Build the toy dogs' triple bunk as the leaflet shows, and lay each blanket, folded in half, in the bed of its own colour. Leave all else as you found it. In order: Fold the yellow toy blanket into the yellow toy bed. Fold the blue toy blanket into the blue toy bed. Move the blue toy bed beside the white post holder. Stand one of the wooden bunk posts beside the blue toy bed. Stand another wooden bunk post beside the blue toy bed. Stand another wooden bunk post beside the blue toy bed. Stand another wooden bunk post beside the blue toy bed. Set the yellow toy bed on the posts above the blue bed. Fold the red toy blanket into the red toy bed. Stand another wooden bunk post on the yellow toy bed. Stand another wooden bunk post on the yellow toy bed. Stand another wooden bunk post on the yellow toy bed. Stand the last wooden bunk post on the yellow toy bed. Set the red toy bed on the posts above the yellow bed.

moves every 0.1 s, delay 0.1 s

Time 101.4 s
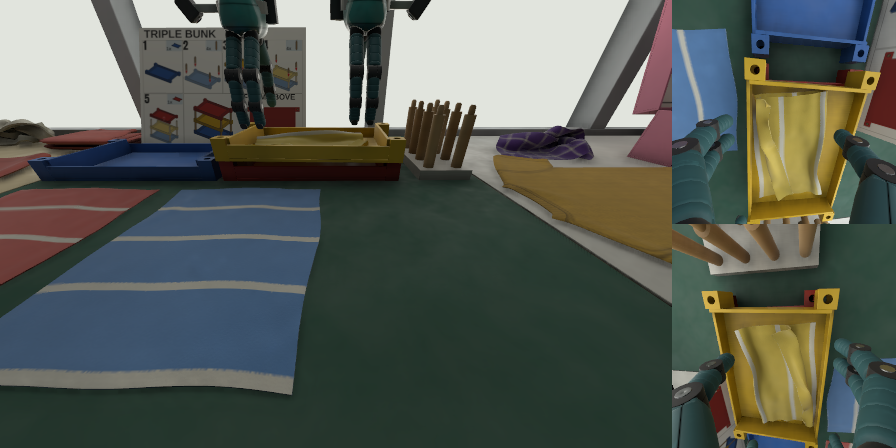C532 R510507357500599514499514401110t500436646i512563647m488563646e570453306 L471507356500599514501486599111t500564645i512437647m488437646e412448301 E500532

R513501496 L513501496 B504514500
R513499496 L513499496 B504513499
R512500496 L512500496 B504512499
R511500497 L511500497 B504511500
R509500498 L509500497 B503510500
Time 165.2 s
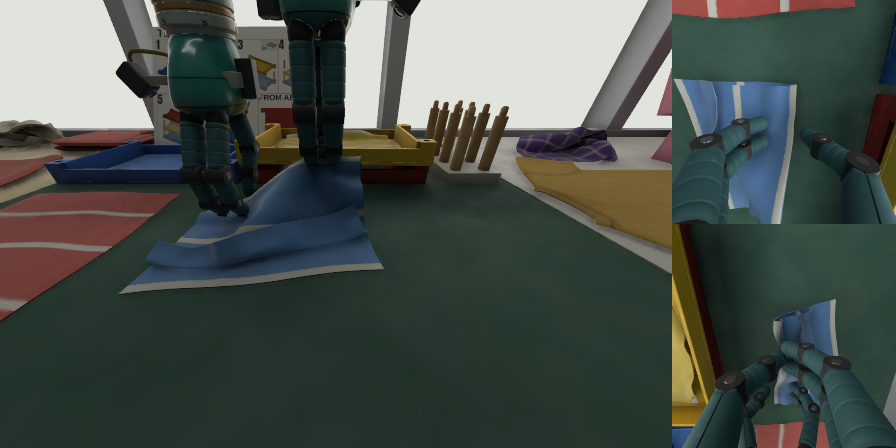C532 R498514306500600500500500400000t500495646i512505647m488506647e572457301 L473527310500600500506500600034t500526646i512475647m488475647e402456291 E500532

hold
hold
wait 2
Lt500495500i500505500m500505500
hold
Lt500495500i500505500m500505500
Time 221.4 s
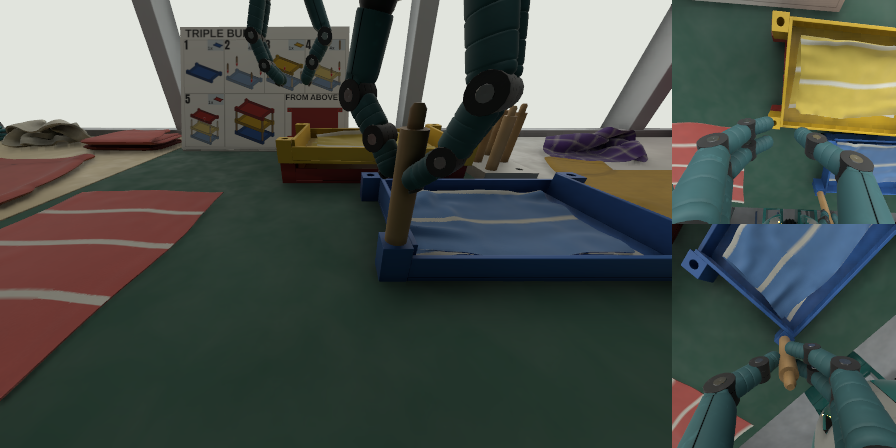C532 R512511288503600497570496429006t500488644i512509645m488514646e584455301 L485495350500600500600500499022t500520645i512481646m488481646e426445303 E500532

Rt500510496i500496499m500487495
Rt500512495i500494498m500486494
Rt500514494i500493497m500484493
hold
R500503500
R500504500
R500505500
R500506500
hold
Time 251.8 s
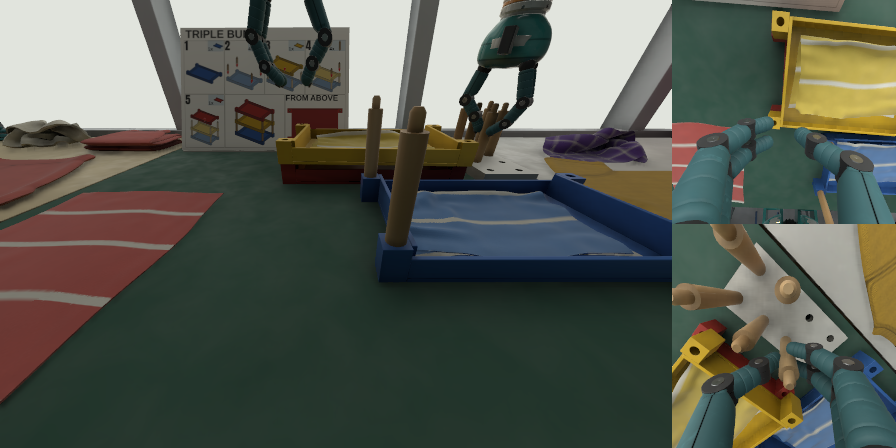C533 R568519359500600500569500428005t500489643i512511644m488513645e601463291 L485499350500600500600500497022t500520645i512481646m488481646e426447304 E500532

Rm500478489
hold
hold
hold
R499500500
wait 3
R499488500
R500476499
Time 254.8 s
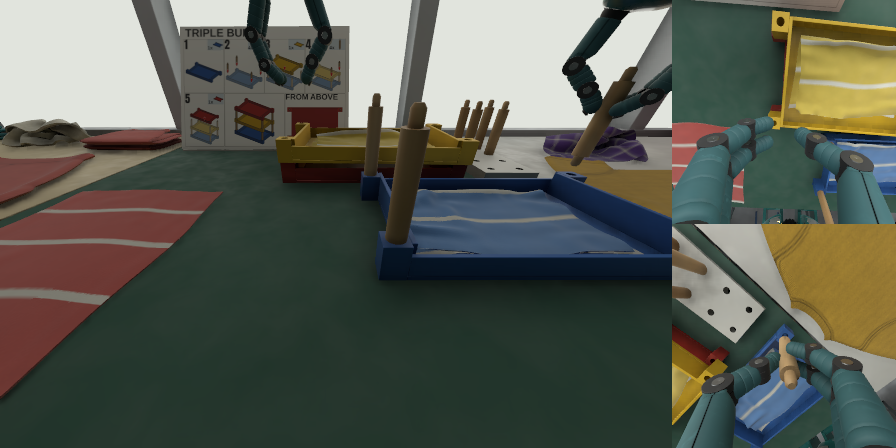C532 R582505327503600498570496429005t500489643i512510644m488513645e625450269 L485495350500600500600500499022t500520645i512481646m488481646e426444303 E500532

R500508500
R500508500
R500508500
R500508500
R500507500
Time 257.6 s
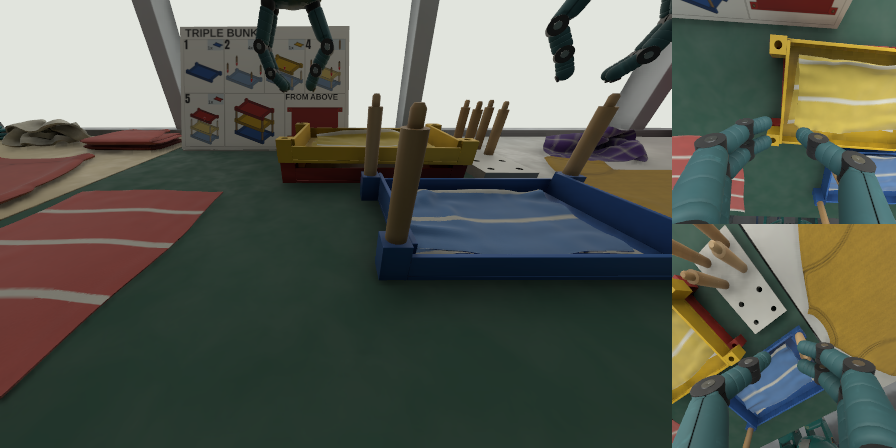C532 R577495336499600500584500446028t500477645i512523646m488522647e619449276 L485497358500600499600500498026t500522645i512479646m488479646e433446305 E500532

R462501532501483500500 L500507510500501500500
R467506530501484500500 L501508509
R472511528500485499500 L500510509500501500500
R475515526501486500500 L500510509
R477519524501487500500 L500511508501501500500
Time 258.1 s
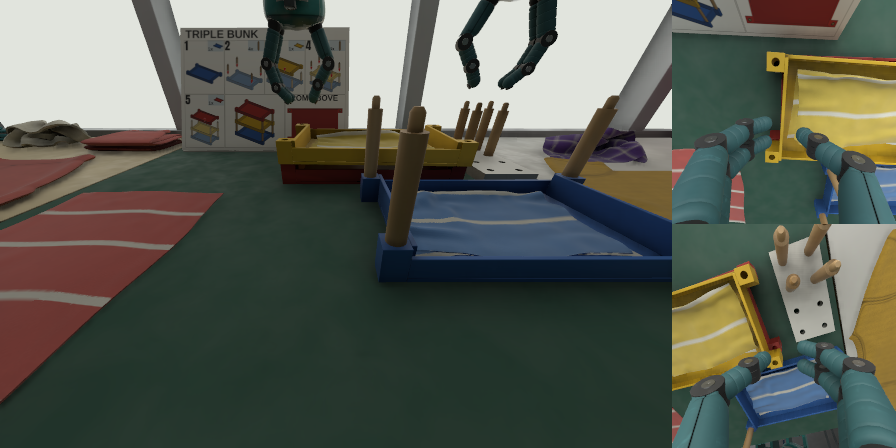C533 R558501353500600499596500473028t500477645i512523646m488522647e599456292 L486506364500600499600500495026t500522645i512479646m488479646e439453306 E500532

R481522522501488500500 L500511506
R484520519501489500500 L500510505500501500500
R491513511501493500500 L500505503
R497504503
R500500500 L500499500
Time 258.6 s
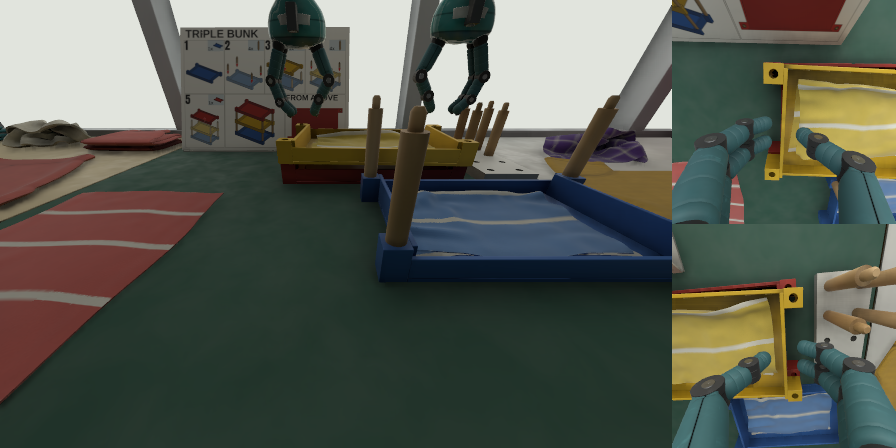C533 R549511363500600500600500494028t500477645i512523646m488522647e586460299 L486511367500600499600500493026t500522645i512479646m488479646e443456306 E500532

hold
R500501500t500502500i500497500m500497500 L500501500
R500505501t500505499i500496499m500496499 L500505501t500496499i500503499m500502499
R500510501t500502500i500497500m500498500 L500508501t500499500i500502500m500502500
R500513501500501500500t500506499i500495499m500495499 L501511501t500495498i500503499m500503499
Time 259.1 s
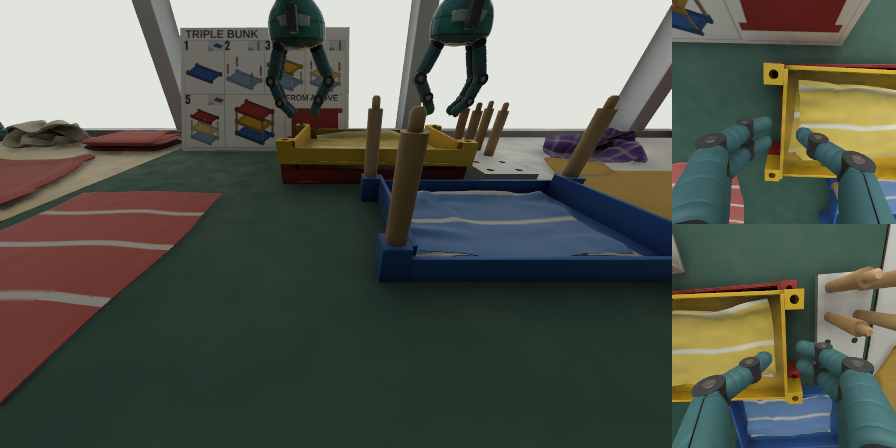C533 R549511364500600500600500494024t500479645i512521646m488520646e586461299 L486511368500600500600500493025t500521645i512479646m488479646e443456307 E500532

R500514501t500499500i500501500m500501500 L501513501501499500500t500491497i500507498m500507498
R500514500t500499501i500501501m500501501 L500514501t500499500i500501500m500500501
R500514500m500502501 L499513500t500504502i500498501
R500513500 L500513500
R500511500 L500512500
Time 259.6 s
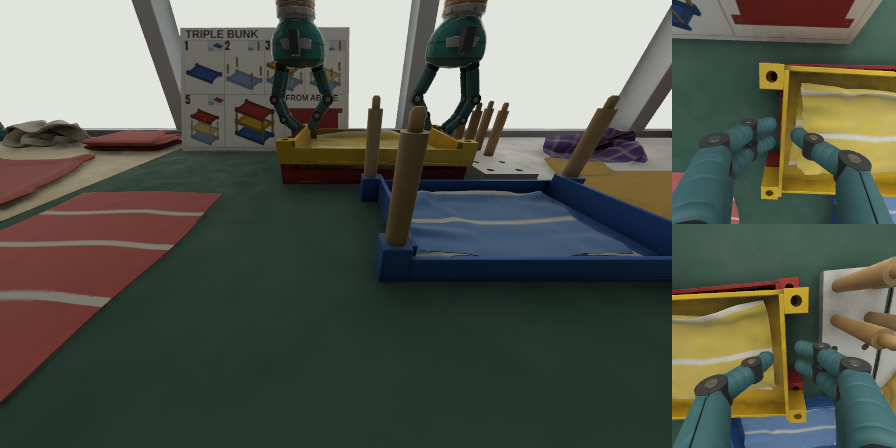C533 R549519364500600500600500493023t500480645i512520647m488520647e586464299 L486518368500600500600500494017t500517644i512483646m488482646e442460307 E500532

R500506500 L500507500
hold
hold
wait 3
R501500500
hold
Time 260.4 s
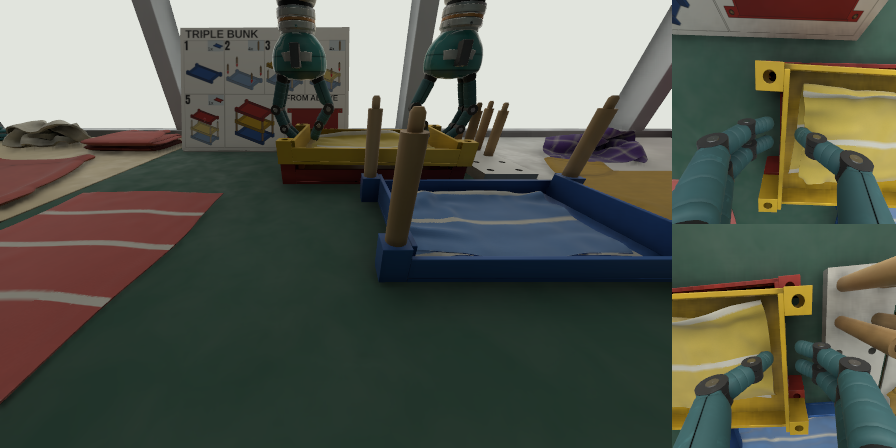C533 R549522364500600500600500493023t500480646i512520647m488520647e586466299 L486522368500600500600500494022t500520645i512481646m488481647e442461307 E500532

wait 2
Rt500505500i500494500m500494500 Lt500495500i500504500m500505500
hold
Rt500506500i500494500m500494500 Lt500495500i500504500m500506500
Rt500506500i500494500m500494500 Lt500495500i500504500m500506500
Rt500505500i500494500m500494500 Lt500495500i500504500m500506500
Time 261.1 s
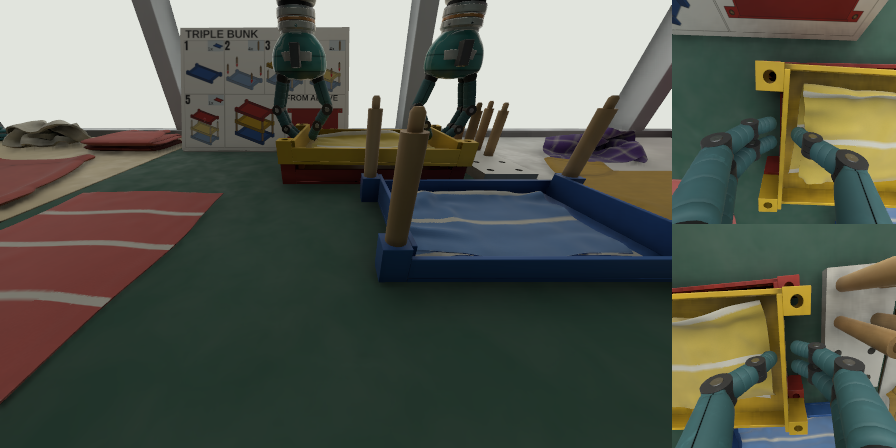C533 R549522364500600500600500493013t500485646i512515647m488515647e586466299 L486521368500600500600500494014t500516645i512484646m488486647e442461307 E500532

Rt500506500i500494500m500494500 Lt500495500i500504500m500506500
Rt500506500i500494500m500494500 Lt500495500i500504500m500506500
Rt500502499i500498499m500498499 Lt500495500i500504500m500501499
Rt500508495i500493496m500493496 Lt500500499i500504500
R500501500t500516491i500487493m500487493 Lt500500499i500505500
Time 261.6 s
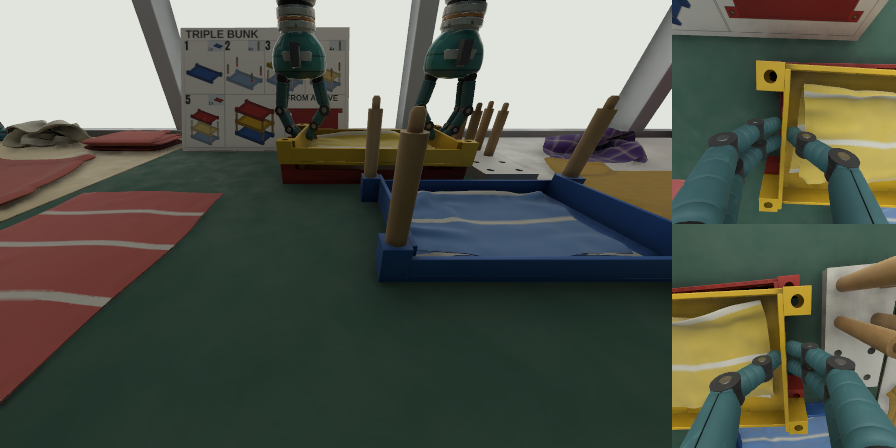C533 R549522364500600500600500493002t500490647i512509648m488509648e586466299 L486521368500600500600500494002t500510646i512490646m488491648e442461307 E500532

Rt500521488i500484492m500484492 Lt500494498i500503499m500507498
Rt500520489 Lt500485494i500508496m500512496
Lt500479489i500513493m500517493
Lt500478488i500515492m500518492
hold
Lt500480489
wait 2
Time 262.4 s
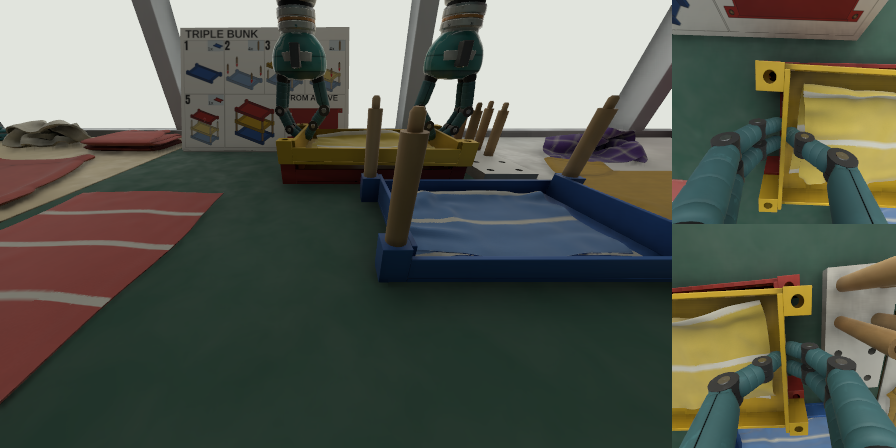C533 R549522364500600500600500493000t500491645i512508646m488508646e586466299 L486522368500600500600500494000t500508645i512492646m488492647e442461307 E500532

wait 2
R500488500 L500488500
R500477500 L500477500
R500470499 L500470500500500500500
R500469499499500500500 L500469500
R500465499 L501465499
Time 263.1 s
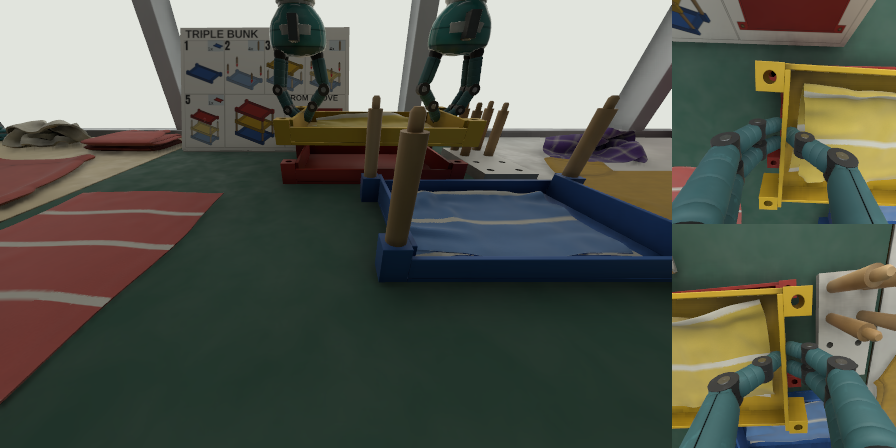C533 R549512364500600500600500493000t500491645i512508646m488508646e586462299 L486512368500600500600500494000t500508645i512492646m488492647e443457307 E500532

R500464497 L501464497
R501466495 L501466495
R502471492 L503471492
R507479486500499500500 L507479485500499500500
R512486480 L512486478
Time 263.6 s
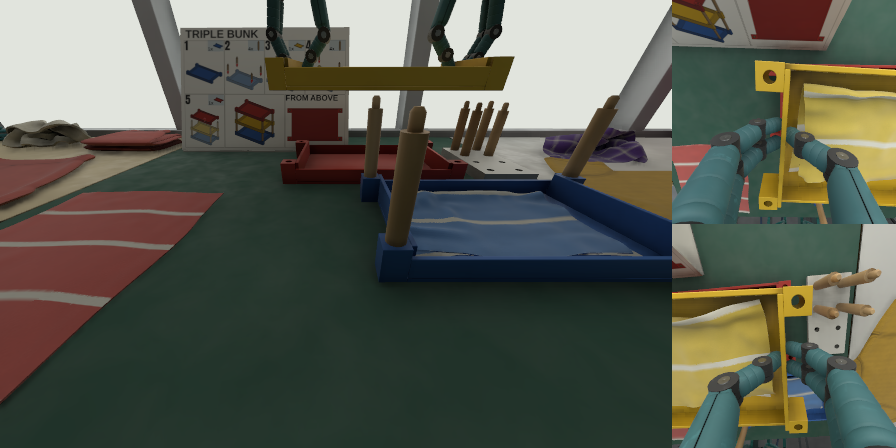C533 R550495361500600500600500493000t500491645i512508646m488508646e586453298 L487494365500600501600500494000t500508645i512492646m488492647e443448305 E500532

R517491472 L518490470
R522492466 L523493464499499500500
R524493463499499501500 L525494461
R523496464 L524496462
R521498466499499500500 L522498464500499499500
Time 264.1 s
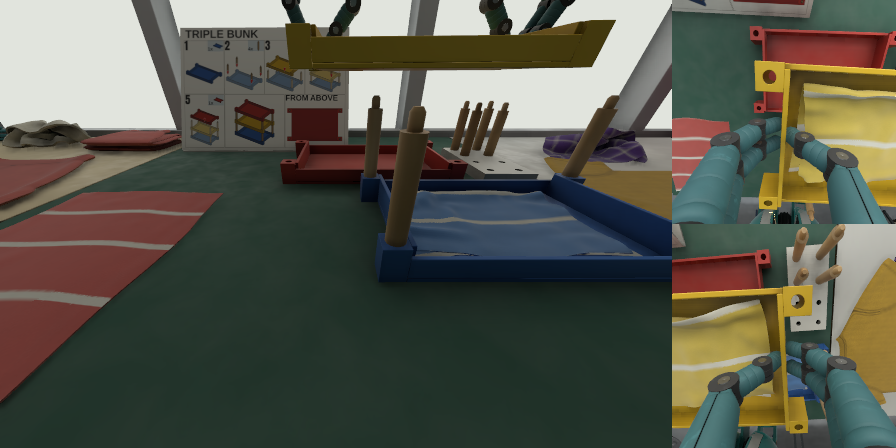C533 R560490343500600500600500495000t500491645i512508646m488508646e603451288 L498490346500600501600500495000t500508645i512492646m488492647e437443304 E500532

R519500467 L521499466
R518500469500499500500 L520500466499499500500
R518500470 L520501467
R517501471499499501500 L519501469
R516501472e520493471 L517501470499499499500
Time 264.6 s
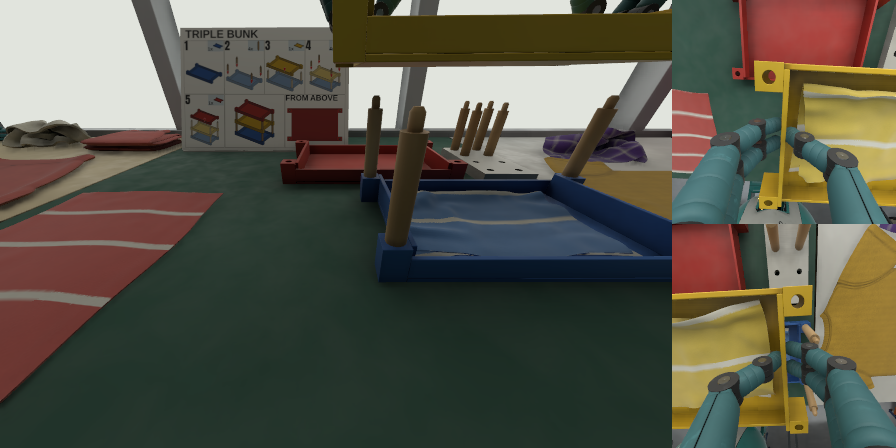C533 R571490325500600501600500496000t500491645i512508646m488508646e619450273 L508490328500600501600500497000t500508645i512491646m488491647e437442304 E500532

R515501474499499500500 L516501472
R514502476 L515502474e508495499
R513507479 L514506477500500500500
R510510482 L512510481
R505507490 L507508490
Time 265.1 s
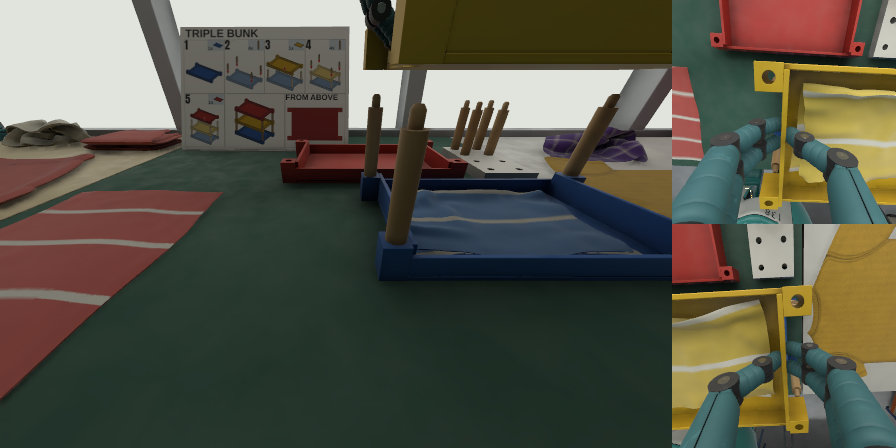C532 R579489313500600500600500498000t500492645i512508646m488508646e628444261 L516488313500600501600500499000t500508645i512491646m488492647e441436303 E500532

R501502497
R499500500500499500500 L500500500
hold
R500499501
hold
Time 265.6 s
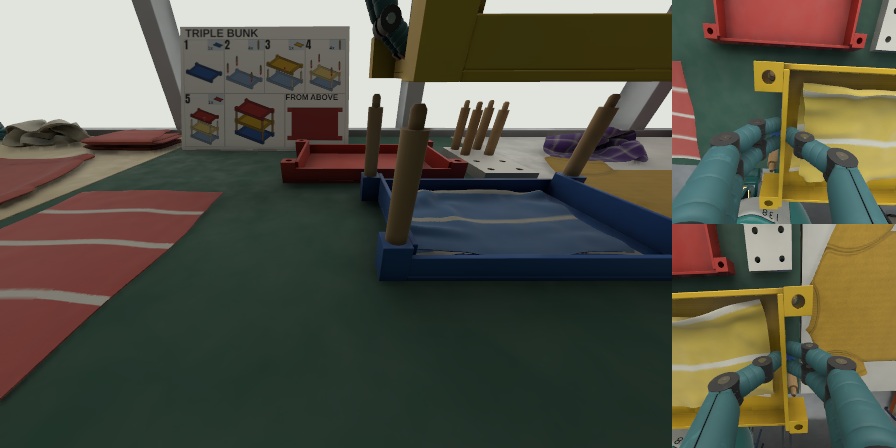C532 R580491311501600500600499499000t500492645i512508646m488508646e630443257 L517490311500600500600500499000t500508645i512491646m488491647e443437303 E500532

R499501502499500501500 L500502502499499500500
R499504502 L500504502
R499505501499500500500 L500504501499500500500
R499504501498500500500 L500504501499500500500
R498505501498500500500 L499504501498500500500
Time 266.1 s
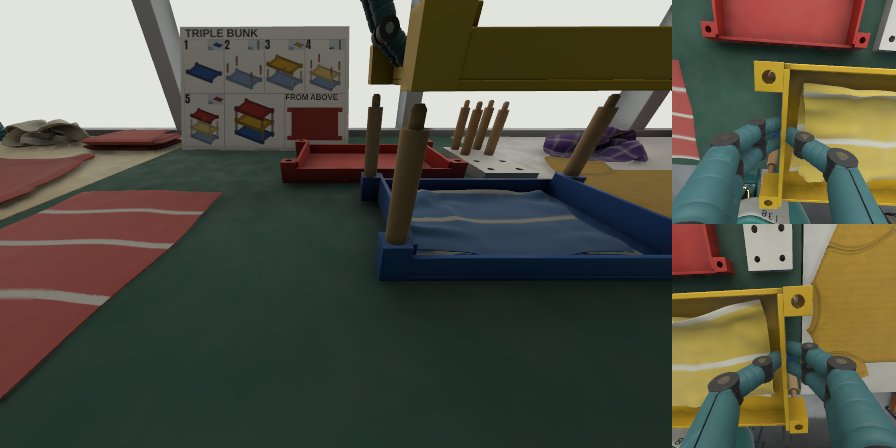C532 R580492311500600499600500499000t500492645i512508646m488508646e630444258 L517491312500600499600500500000t500508645i512491646m488491647e443438303 E500532

R498505501 L499504502
R499503501499500500500 L500503501t500481490i500516492m500518491
hold
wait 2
R499500499 L500500500
R499502499 L500501500
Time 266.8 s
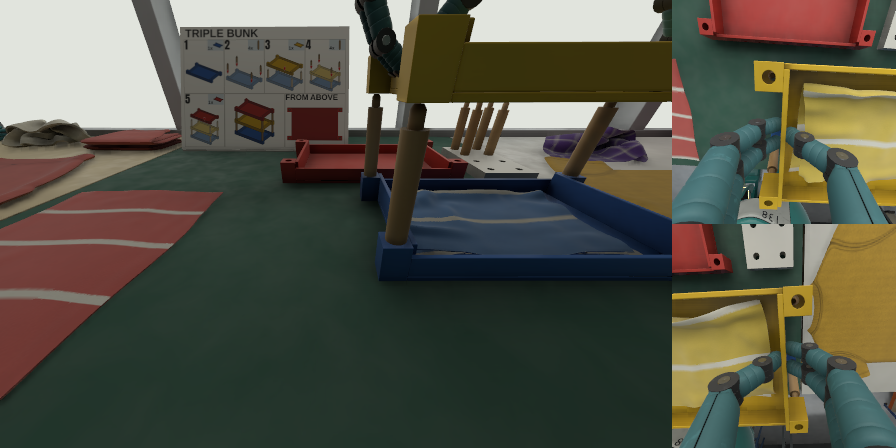C532 R579494312500600497600500499000t500492645i512508646m488508646e629445259 L516493312499600497600501500000t500508645i512491646m488492647e442439304 E500532

R499503499 L500503500
R499503500 L500503500
R499503500 L500503500
R500503500 L501504500
R500504500 L501504500
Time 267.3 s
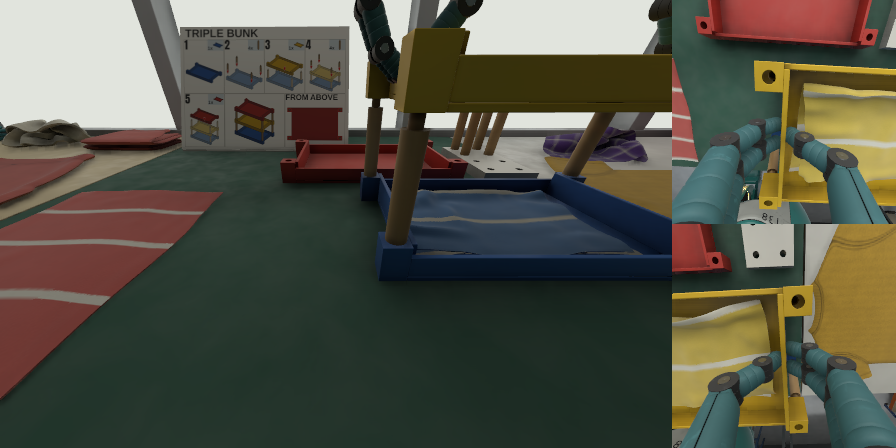C532 R579495312500600497600500499000t500492645i512508646m488508646e629445259 L516495312500600497600500500000t500508645i512491646m488491647e442440304 E500532

R499504500 L500503500
R499503500 L500503500
R499503500 L500503500
R500503500 L501503500
R500503500 L501503500
